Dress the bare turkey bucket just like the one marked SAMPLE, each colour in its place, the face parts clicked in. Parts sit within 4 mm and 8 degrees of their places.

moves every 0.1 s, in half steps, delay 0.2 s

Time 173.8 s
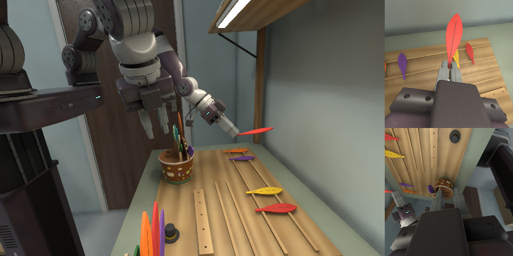C518 R480532347502592539406515469024e439424338 L534553396568569477466501406008e453461424

R499468520523550530500 L411438517522526454500
R499478514518540527500 L402464513523526450500
R498488508514528520500 L395486507523526448500
R499494504508514510500 L396506495523526448500
L399520484523528446500
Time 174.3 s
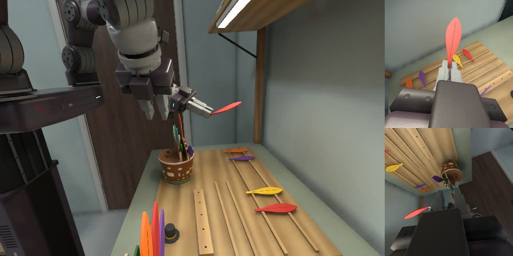C518 R480525352500583556401491513024e439423335 L511537400585543469452535419008e440447427

R500500502500500500500 L411526470521526447500
L444516476512518466500
L480504491503508486500
L496500499499502496500
L498498501
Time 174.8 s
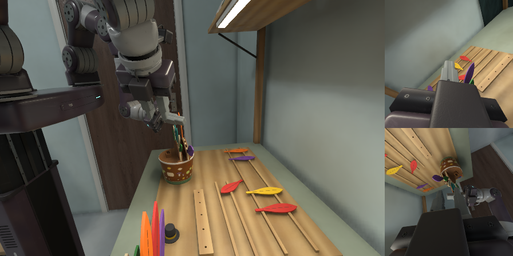C518 R480525352500582558402488517024e439424335 L491541395588516456457564437000e437463422

hold
hold
R511512507495504503523
R526530512493508504500
R543550519490508506500
R556564524488508505500
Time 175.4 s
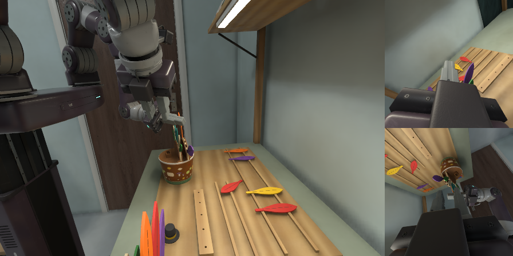C518 R481526353500582557402488518026e440425335 L491541395588515456457564436000e437464422

R561574529489510503500
R560578531489510503500
R559578535489510503500
R559578537487510501500
R557580537487510501500
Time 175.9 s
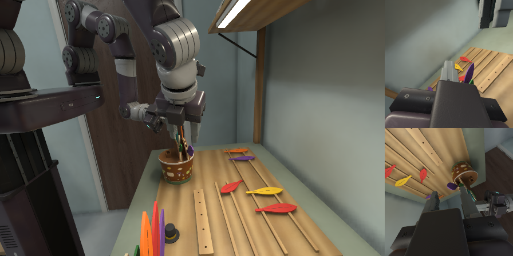C518 R496543359499587549405484526047e454438339 L491541395588515456457564436000e437464422

R555580538487512501500
R554580542487514501500
R553580544485516501500
R551580545486518499500
R551578545484522498500
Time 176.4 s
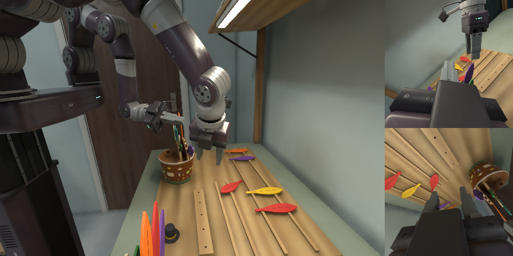C518 R511565369500592539409484537047e467459349 L491541395588515456457564436000e437464422

R551576545482528498500
R547574544480530497500
R533562533484526496500
R518548521491518496500
R506524508
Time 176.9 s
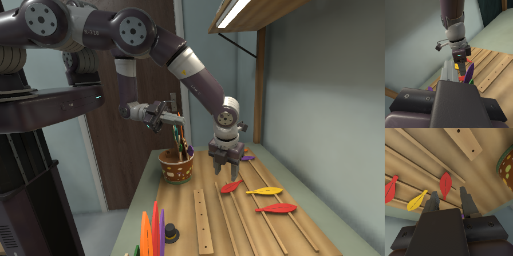C518 R525586380505597524419490558047e472483361 L491541395588515456457564436000e437464422

R500506502499502496500
hold
R498498500
R500500500
R500510500
